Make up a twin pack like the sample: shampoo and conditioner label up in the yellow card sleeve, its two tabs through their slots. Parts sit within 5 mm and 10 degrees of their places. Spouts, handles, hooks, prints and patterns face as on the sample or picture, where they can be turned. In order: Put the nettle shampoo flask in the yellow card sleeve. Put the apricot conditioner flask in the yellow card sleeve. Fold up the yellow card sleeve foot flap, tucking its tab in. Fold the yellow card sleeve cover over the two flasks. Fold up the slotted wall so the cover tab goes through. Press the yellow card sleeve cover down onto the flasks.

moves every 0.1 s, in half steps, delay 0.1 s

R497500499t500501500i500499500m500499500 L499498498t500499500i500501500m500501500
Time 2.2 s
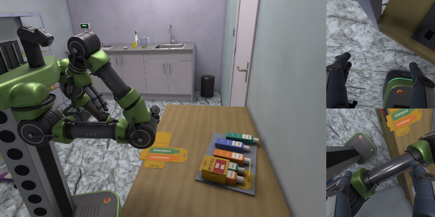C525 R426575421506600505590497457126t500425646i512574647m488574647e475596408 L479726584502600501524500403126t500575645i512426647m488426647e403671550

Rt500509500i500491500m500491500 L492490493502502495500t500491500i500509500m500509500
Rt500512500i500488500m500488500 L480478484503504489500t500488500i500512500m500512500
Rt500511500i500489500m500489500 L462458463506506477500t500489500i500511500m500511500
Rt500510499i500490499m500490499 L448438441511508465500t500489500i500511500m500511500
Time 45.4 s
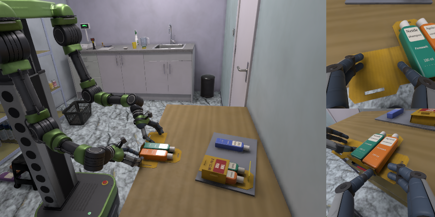C525 R462652441575553538542506409031t500475646i512524646m488522646e356615451 L483653484565572475456508410076t500548645i512454647m488454647e379613557

hold
Rt500502499m500505502
R501508502501504502500 L489500508500496500500
R501508502501506502500 L475490520500488496500
R499508503501508502500m500505502 L447486542498476488500
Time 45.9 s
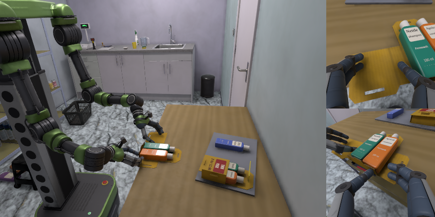C525 R462652441575553538542506409030t500476646i512524646m488523646e356615451 L483653484565572475456508410077t500548645i512454647m488454647e379613557

Rm500506502 L417490569498462479500t500501501
L400504585495456473500t500499500m500499500
Rm500506502 L405528585495458473500t500498500
R499508503 L434542567495468478500
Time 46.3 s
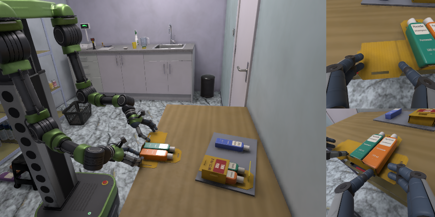C525 R463652441577553536539505408031t500476645i512524646m488523646e355615452 L475652491572568483469510406078t500550646i512454647m488455647e364616564

Rt500501500 L472552542499478485500
L505544522
Rt500500499 L526516506t500499500
Rt500499500 L530486500499500498500
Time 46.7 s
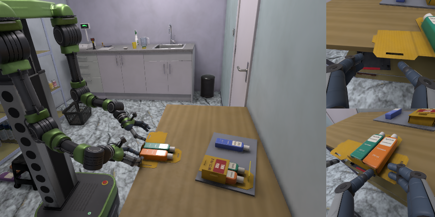C525 R462652441577553536539506408030t500476645i512524646m488524647e355615452 L466659501581559495487510401077t500548646i512454647m488454647e353616571

L521464498500508500500
L517446493500520500500
Rm500506501 L521434484500540500500
L526432472500556500500
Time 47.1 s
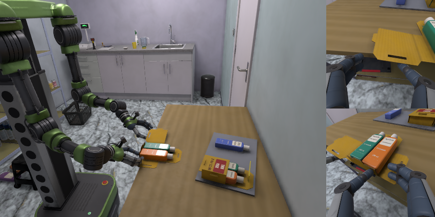C525 R463652441577553536539506408031t500475645i512524646m488523647e355615452 L470656501581558493484510402076t500548645i512454647m488454647e356617570

L531436461500570500500
Rm500506501 L532446449501576497500
L532460440503578494500
Rt500500501 L528474438510576488500
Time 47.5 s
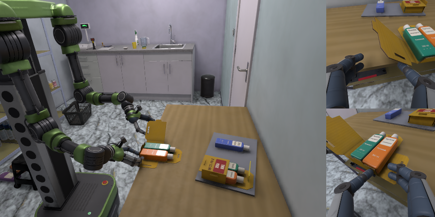C525 R463652441577553536539506408031t500475645i512524646m488524646e355615452 L474646495575559469455511411076t500547645i512454647m488454647e363616566

L523488436516572480500
Rm500506502 L517496443524566469500
L511502449529558460500
L508506455534552453500
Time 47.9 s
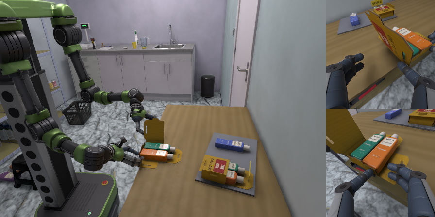C525 R463652441577553536539506408032t500475646i512524646m488524646e355615452 L478643486563556446426522436075t500547645i512454647m488454647e376614561

L504508461534548448500t500501500
L502506465535546447500
L497504470536546445500
Rm500507502 L495500473537546446500
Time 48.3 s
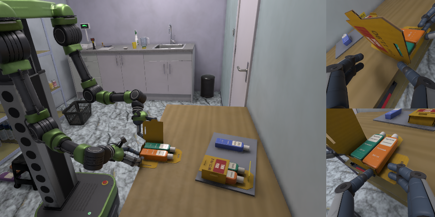C525 R463652441577553536539506408032t500475646i512524646m488524647e355615452 L479644479561549439422550463075t500547645i512454647m488454647e381613558

L491496475537546446500t500502500
Rt500500499 L489492474537548451500
L489490472539552459500
L490492469545554469500
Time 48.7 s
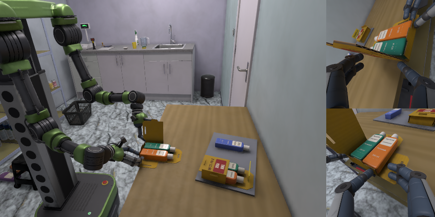C525 R463652441577553536539506408032t500475646i512524646m488524647e355615452 L478644475559545433435575493076t500547645i512454647m488454647e381612556

L494494467550554480500
L496500466557552492500t500499500
Rt500501500 L497504465562548501500
L500508466565544511500
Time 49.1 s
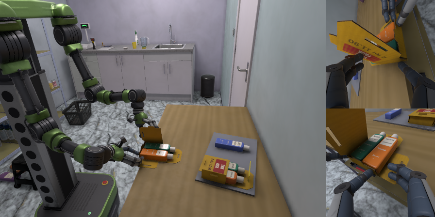C525 R463652441577553536539506408032t500475645i512524646m488524647e355615452 L477643471548552429447582524077t500548645i512454647m488454647e387609550

L501510468566540517500
L501510472560534523500
L502508478551526523500
L501506486536516517500
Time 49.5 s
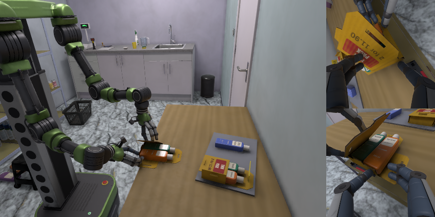C525 R463652441577553536539506408032t500475645i512524646m488524647e355615452 L476645466530575441454565560077t500548645i512453647m488454647e400599537

L501504493524508510500
hold
Rt500502500 L498500501
Rt500502501
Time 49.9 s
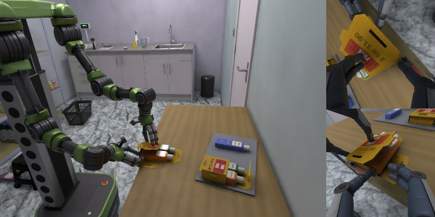C525 R463652441577553536539506408032t500474645i512524646m488524647e355615452 L476647464517588455455547576076t500547645i512453647m488454647e407591529

hold
hold
R501508502501504502500m500507501 L497500504498498501500t500498500i500501500m500501500
R501508502501508502500 L498502505496496502500t500492500i500506500m500506500
L500502509495492503500t500485499i500511500m500511500
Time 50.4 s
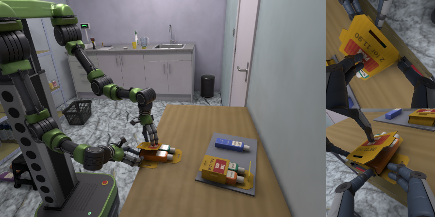C525 R463652441577553536539506408032t500475646i512524646m488524647e355615452 L476647464517588456455547576076t500547645i512453647m488454647e407591529

Rt500501499m500506501 L502500508495490503500t500481498i500516499m500515499
L504500507495490503500t500503500i500501500m500498500
Rm500504501 L502500504496492502500t500510501i500495500m500494500
R499508503502502504500t500502499m500503501 L501500502496494502500t500514501i500491500
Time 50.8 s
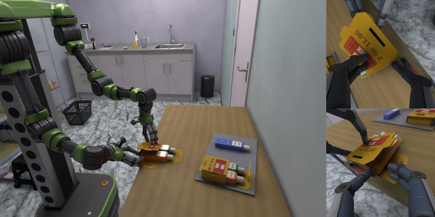C525 R463652441578553534537505407034t500474646i512524646m488526647e354616453 L476647465518587454451548572055t500536645i512463646m488463647e407592530

Lt500506500i500493500
Rm500502501 Lt500501500
Li500497500
Rt500505499i500497500m500497500
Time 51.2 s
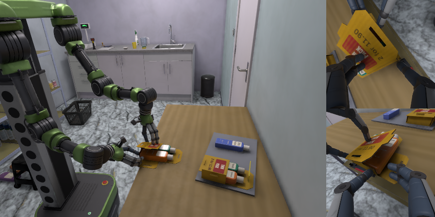C525 R463652441578553534537506407033t500474645i512524646m488526647e353616453 L477647465518587454449549571071t500545646i512455647m488458647e407592531

Rt500506498i500496499m500496499 Lt500499500i500499500
Rt500505499i500494501 Li500501500
Ri500494501
Ri500494500 Li500502500
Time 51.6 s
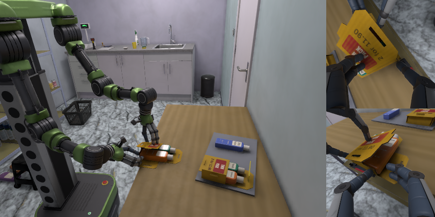C525 R463652441578553534537506407031t500475645i512521646m488526646e353616453 L477647465518587454449549571071t500544646i512454646m488458647e407592531

Ri500492499
Ri500491498 Li500503500
R499508503i500492498
Ri500492498 Li500503500
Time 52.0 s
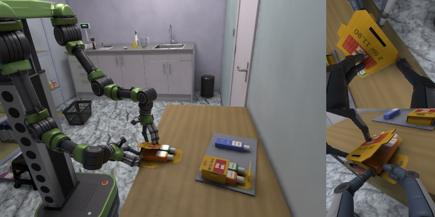C525 R463652441578553534537506407027t500475645i512511646m488526646e354616453 L477647465518587454449549571070t500544646i512455646m488458647e407592531

hold
Li500503501
hold
hold
